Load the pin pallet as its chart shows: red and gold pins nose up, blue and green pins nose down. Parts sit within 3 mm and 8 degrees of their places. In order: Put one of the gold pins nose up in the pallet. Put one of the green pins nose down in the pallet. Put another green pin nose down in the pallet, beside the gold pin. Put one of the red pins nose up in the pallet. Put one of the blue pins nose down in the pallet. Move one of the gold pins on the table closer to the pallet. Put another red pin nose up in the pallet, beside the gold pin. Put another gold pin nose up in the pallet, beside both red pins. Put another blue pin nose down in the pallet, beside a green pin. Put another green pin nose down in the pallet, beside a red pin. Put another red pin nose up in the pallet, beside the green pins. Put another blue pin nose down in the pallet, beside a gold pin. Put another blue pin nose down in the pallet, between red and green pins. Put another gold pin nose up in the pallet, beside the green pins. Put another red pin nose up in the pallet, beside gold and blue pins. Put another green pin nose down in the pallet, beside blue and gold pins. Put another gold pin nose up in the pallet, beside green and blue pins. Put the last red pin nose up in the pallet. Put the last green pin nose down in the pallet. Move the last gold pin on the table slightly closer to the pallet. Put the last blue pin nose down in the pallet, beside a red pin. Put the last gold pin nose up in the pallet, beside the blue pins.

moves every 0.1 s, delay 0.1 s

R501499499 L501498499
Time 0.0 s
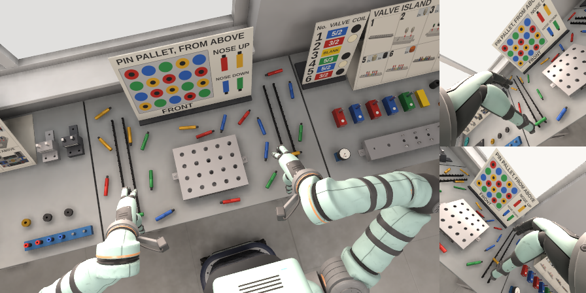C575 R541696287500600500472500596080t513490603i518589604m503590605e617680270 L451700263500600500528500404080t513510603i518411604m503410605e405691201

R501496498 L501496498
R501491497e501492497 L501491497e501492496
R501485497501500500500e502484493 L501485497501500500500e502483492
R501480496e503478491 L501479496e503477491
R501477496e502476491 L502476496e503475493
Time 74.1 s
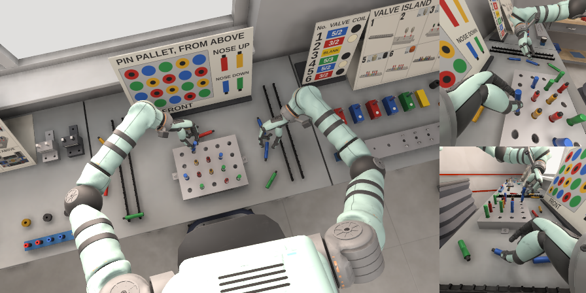C575 R544763322492571430401500511013t513521605i513558605m505537562e605720290 L481752320535570438429477433002t513471605i513450606m506463555e415707268

R500501499 Lm500500502
R500500499 L500500499
L500499499500500500500
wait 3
L499498499
L498498498
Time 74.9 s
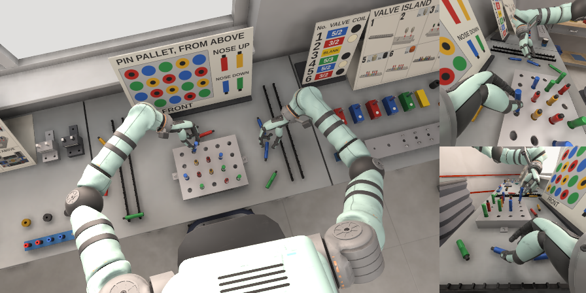C575 R544764322491570430401500512013t513521605i513558605m505537562e605720290 L481752320537569438430477433002t513470605i513449606m506463556e415708267

hold
hold
hold
R499506499500500499500 L500502499
R498513499500500497500 L500506498
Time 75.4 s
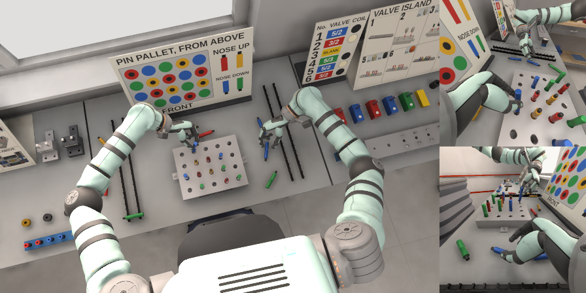C575 R544766322492570430401500512013t513521605i513558605m505537562e604721290 L481753320537569438430477433002t513470605i513449606m506463556e415708267

R498513499 L498507497
R499509499t500503500i500498500 L497506497501500499500
R499505498t500505500i500495500 L498504497503500497500
R500503498t500505500 L499501498506500494500
R500501499t500505500i500495500 L498501497508500492500
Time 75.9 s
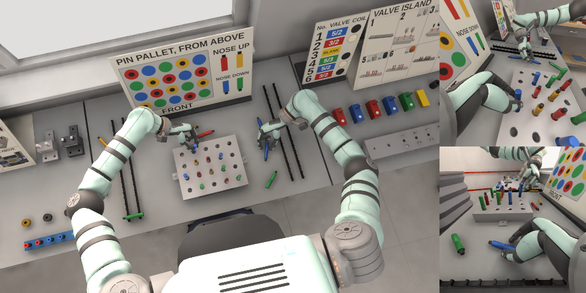C575 R543771322493570429401502512007t513525605i513555605m505537562e602722290 L480756319540570441429484432002t513470605i513449606m506463556e414712264

Rt500504500i500495500 L496503495509500491500
R500500499t500505500i501495500 L496505495507500492500
Rt500505500i501494500 L498506496505500494500t500496499i500504499
Rt500502499i500497499 L500505497t500499500i500501500
Rt500506498i501494498m500500499 Lt500501500i500499500
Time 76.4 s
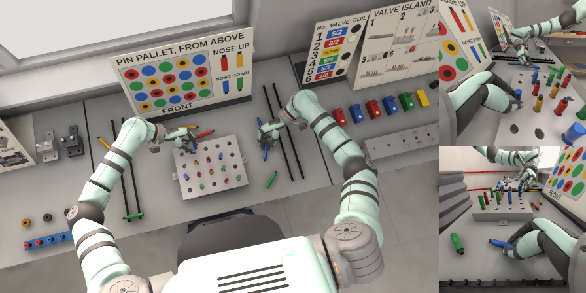C575 R543771322493571429401502512002t513529605i513551606m505537562e602722290 L479759318549571449428500431002t513471605i513449606m506463556e413718258

Rt500507497i501493497m500500497 L500498499t500501500i500499500
Rt500508498i501492498 L499495500t500502500i500498500
Rm500500497 L496488503t500503500i499498500
R500498499m500500497 L494482504t500506500i499495500m500500501
R499493499501500500500 L494483503501500501500t500507499i500495499m500501503
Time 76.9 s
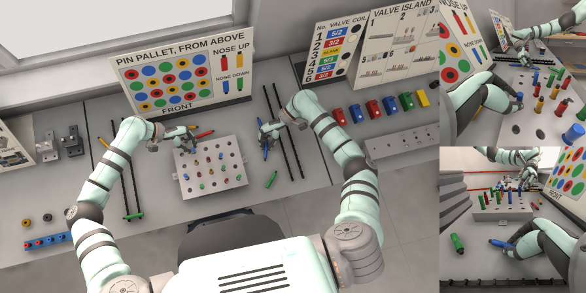C575 R543771322493571429401502512001t513529605i514550606m506537558e602722290 L478755319548571449428500431008t513475605i512446606m506463557e412716259

R499485499t500507498i501494498m500500497 L494487501503500503500t500505499m500501503
R497473500502498499500t500505498i500496498 L487489499508499507500m500501503
R494463501504495499500m500500499 L478491499512499511500
R486452502509489499500m500500501 L469493499515499515500m499500502
R478446502515483498500t501505499i501494499 L463495500517498517500i500501500
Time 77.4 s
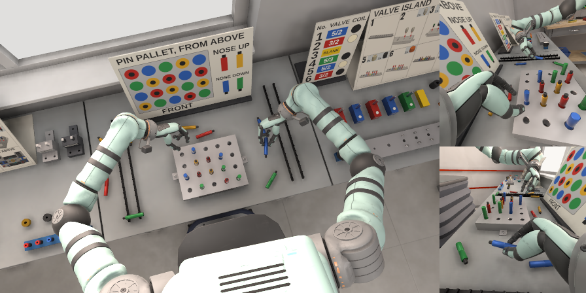C575 R540755323500576436400503504002t512529604i513550605m506537556e605716294 L468751320536586464429500430014t512479604i513442605m506464561e403710255

R471448500521477499500t501506499 L461498501517498516500
R467453497525472501500t501507498i501493498m500500499e477481524 L461500501515499516500m500499501
R466462492527469504500i501494498e474488519 L461501501513499514500
R468472486527467506500t501505499i500496499e475495514 L461502501512499512500
R471480481526467510500m500500501 L462503501510499511500
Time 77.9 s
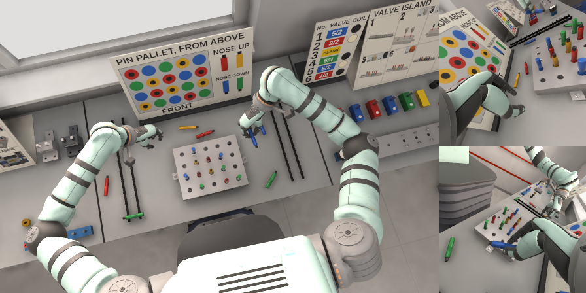C575 R524734322519597484411510455001t512529605i513550606m506537556e594707305 L445752322510599490431500428014t512479604i513442605m505463562e393705244

R473487477525467513500 L462504502508499509500
R475494473523467516500i501495498 L462505503506499506500
R477499469521466518500e484531484 L461506502503500504500
R479505465519465520500e484540475 L461506503
R480512461516465522500e486545465 L461507503
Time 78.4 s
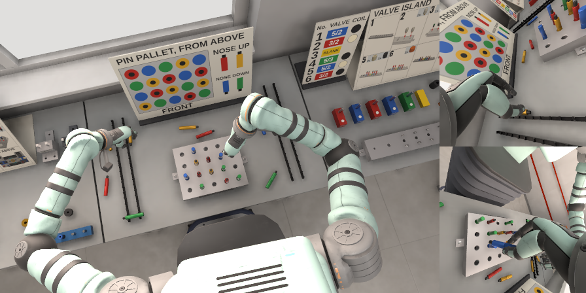C575 R508732308481594529452517414001t513529605i513550605m506537557e586720299 L423756324501600499431500427014t512479604i513442605m505463562e390704238

R482520458512466524500t502506498i501494499e487550453 L461508503
R484526458510468523500t502507497i501493498m500500499e487549443 L463508502
R489530464507474519500t501508498i501492498e489539444 L468509502
R493530472504482513500t500506498i501493498m500500498e493527452 L474508502
R497525483501489508500t500507498i501493498e495517466 L482507502
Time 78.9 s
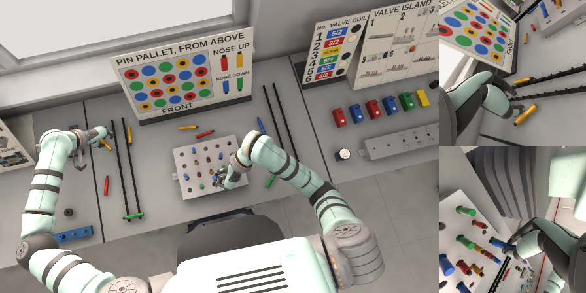C575 R499746288435573521494522403001t514530605i513550606m506537556e580743271 L403761326501600499431500427014t512479604i513442605m505463562e392705239

R499518492500495504500 L489506501
R501511496 L495504500
R501505498501499500500t500505499i500495499m500500501 L498501500
hold
R501500499m500500502 L501499499
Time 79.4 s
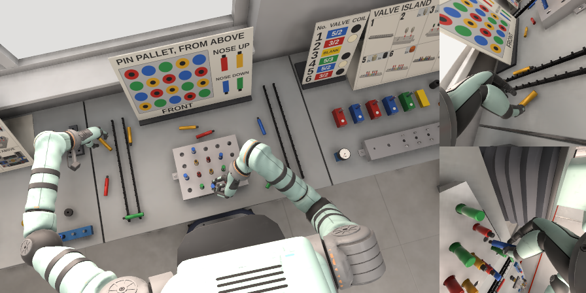C575 R498752286431570518498523403001t513529605i513550606m506537555e579746264 L400764326501600499432500427014t512479604i513442605m505463562e393706241

hold
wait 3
R502498500 L502497499
R503499500 L503497500
hold
hold
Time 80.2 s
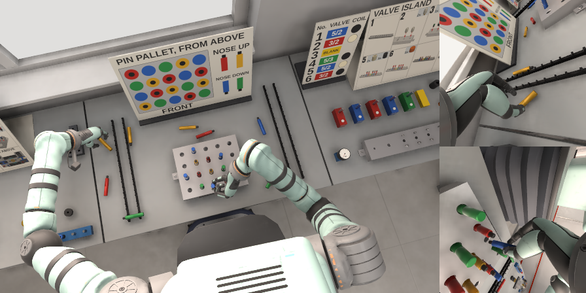C575 R499752286431571518498523403001t513529605i513550606m506537557e579746264 L400764326500600499432500427014t512479604i513442605m505463562e393706241

L501498499
hold
R501499499 L501503499501500500500
R502502499 L500510500
R502504499 L500513500501500501500
R502504499 L502511500
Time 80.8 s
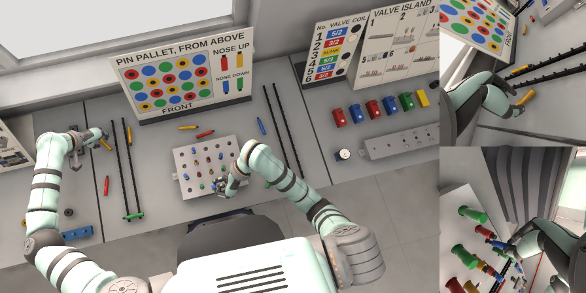C575 R499753286431570518498523403001t513529605i513550606m506537557e580746263 L400768327500600501431500427014t512479604i513442605m505463562e394708241

R502505500 L501507499t500496500i500504500
R501506502 L501504499
R501505502498501500500 L501502499i500504500
R501502501494501500500 Lt500497500i500505500
R501501502490500501500 Lt500497500
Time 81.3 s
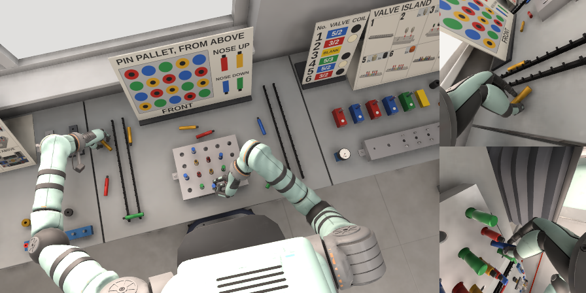C575 R499756287432571515497519402001t513529605i513550606m506537557e579746262 L400770327500600501432501427008t513475604i513446605m505463562e395710242

R501502504487500501500 L501500500i501505500
R501504505488500500500e497498507 Lt500497501i501506500
R501505504492500500500 Lt500497501i501506500
R500505502495500500500t500503499i500497499 L500500498t500501500i500504500
R500503501t499500500i500499500 Lt500496498i500505498m500500499
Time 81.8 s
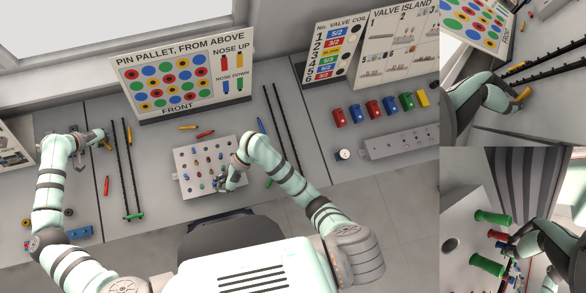C575 R499759289431572502497500400002t513529605i513550606m506537557e579745265 L400770327500600501432501427004t513473605i513451607m505463562e395710242

R501500500t500499500i500501500 L500498498t500493497i501508496m500500497
R502497499t500498500i500502500 L501494498500499500500i501507497
R504491499t501498500i500502500 L503487498500497500500t501491498i501507498m500500497
R507484499t500497500i499503500 L507481497500495500500m500500497
R509481500t500493500i499507500m500500502 L511479496500492500500
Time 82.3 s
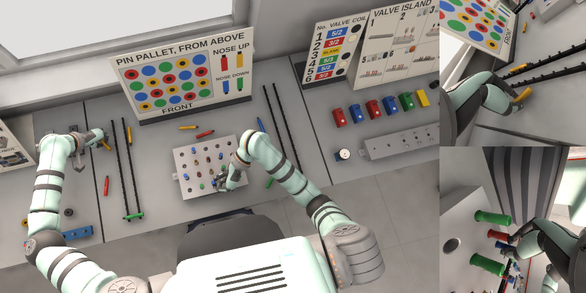C575 R500756289431573502497500400006t513526605i513553606m506537557e581744267 L401766326500600501435500424002t512472604i513452606m505463558e393708239

R508484502i500506499m500499503 L516482494500489500500t501493498i501508497m500500497
R511485508500501500500i500504499m500499503 L518486492500487500500
R518483515500504499500t500499499i500501499m500499503 L518489493500487500500
R526481522499512496500e520490510 L518493493500487499500m500500498
R532480529498524492500e524491504 L518495493500487499500
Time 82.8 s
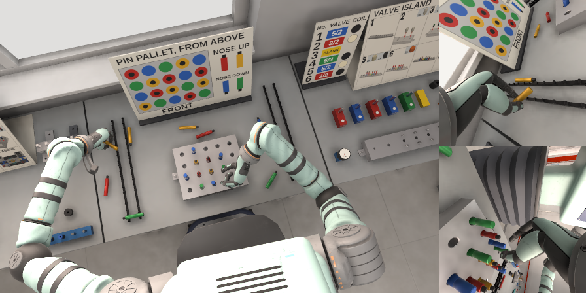C575 R509747296434575508488500401013t513521604i513558605m506536561e589740273 L410760323499600501454500411003t512473604i513452605m505463555e388703232

R534482530496533489500m499501501e526491501 L517496493500488499500
R532485528495537487500e524492500 L516497493500489500500
R529486527493538488500e521491501 L517499493500488500500
R526488526491538490500e518490502 L516499494500488499500
R525489525490538491500e516490503 L516500494500488499500
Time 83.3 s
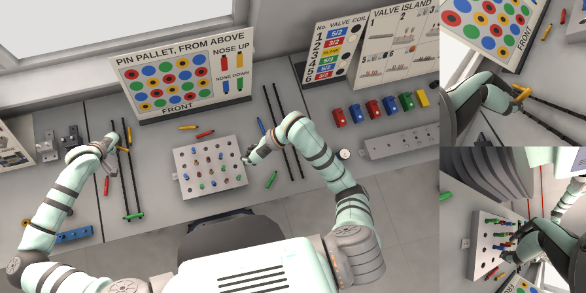C575 R526740313468589532428499431013t513521604i513558605m505537562e601735274 L419759320500600501476501403003t512473604i513452605m505463554e388704229

R525490524489538492500e515489505 L517501493500487500500
R525491524488538494500e515488506 L518501493500486500500
R524491525487538496500e513487507 L519502492500486500500
R524491524486538498500e512488506 L520504492500485500500
R524492524486538499500e511489505 L521506492500483500500
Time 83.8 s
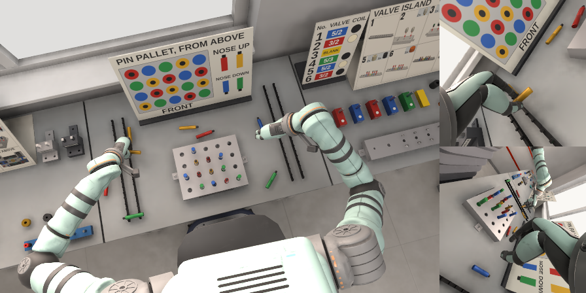C575 R540736326499598521400499497013t513521604i513558605m505537562e609728277 L428761316500600501502501400003t512473604i513452605m505463554e392712228

R522493522488536501500e510491503 L521507492500484500500
R520493519490531503500e508492501 L519508492500485500500
R516495513492524503500e506495500 L516509493500488500500
R511496509495517502500 L511507495500492501500
R506497505497511501500 L506506496500495501500
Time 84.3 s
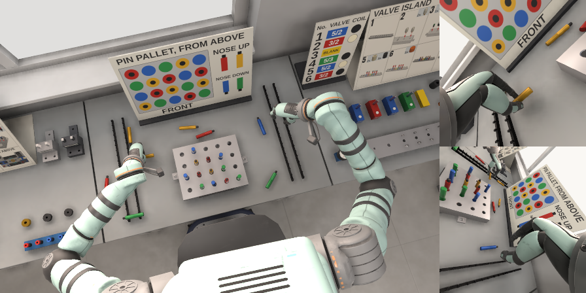C575 R550733335501600502412500547013t513521604i513558605m505537562e614724278 L438766313500600501527501404003t512473604i513452605m505463554e400723229

R503497503499506501500 L503504498
R501498501500503501500 L501502499500499500500
R500499499500501500500
hold
hold
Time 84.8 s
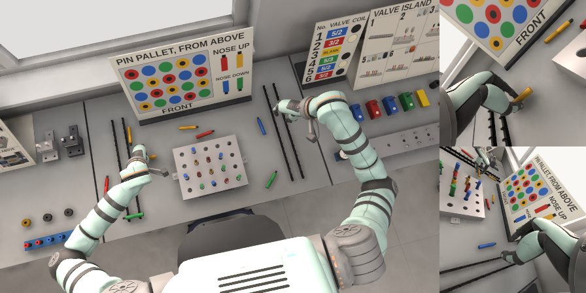C575 R551733336500600500415500553013t513521604i513558605m505537562e614724278 L438768313500600500529501404003t512473604i513452605m505463554e401725229

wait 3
R499498498 L499499499t502492498i501506498
hold
hold
R500499499
hold
L500500499
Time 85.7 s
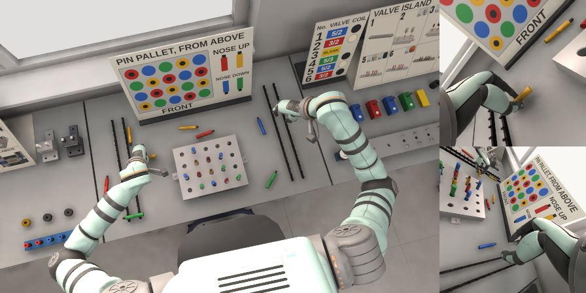C575 R551733336500600500415500553013t513521604i513558605m505537562e614724278 L438768313500600500529501404002t513473604i513452605m505463554e401725229

L500503499
L500504499
L500503499
L500502499t500496499i500504499
L500501499t499500500i500501500
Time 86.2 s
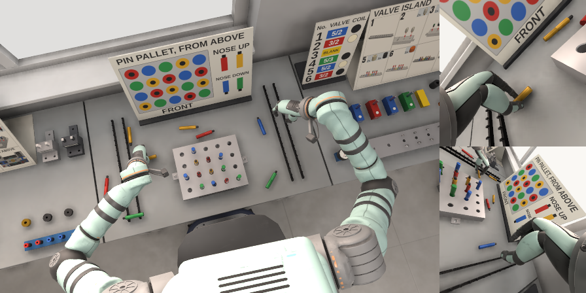C575 R551733336500600500415500553013t513521604i513558605m505537562e614724278 L438770312500600500529500404003t513473604i513452605m505463554e402725229

L501500499t500501500i500499500
Lt500502500i500498500
Lt501502500i500497500
Lt501503500i500497500
L500497499t500507500i499491500m500501502
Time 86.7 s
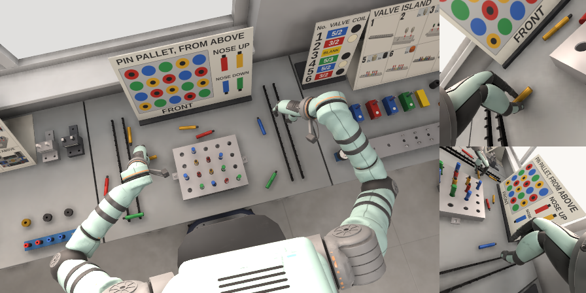C575 R551733336500600500415500553013t513521604i513558605m505537562e614724278 L438771312500600501529501404006t513475605i513450605m505463554e402725229

L500493499t500507500i499490500m500501504
L499489499500501500500t499503500i499494500e495493503
L499486499500503500500t500499500i500499500
L498481498500508500500m500500502
L496473496500516500500
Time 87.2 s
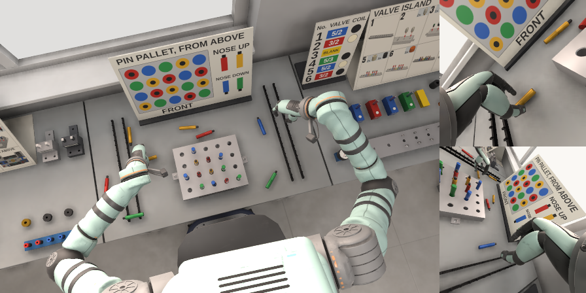C575 R551733336500600500415500553013t513521604i513558605m505537562e614724278 L438766312500600500526501403015t513480605i513441606m505464558e398721229

L494467495500524500500m500500502
L492464495500530499500m500500502
L491463494499532499500m500500502
L491465494499531500500m500500502
L491467495500528499500
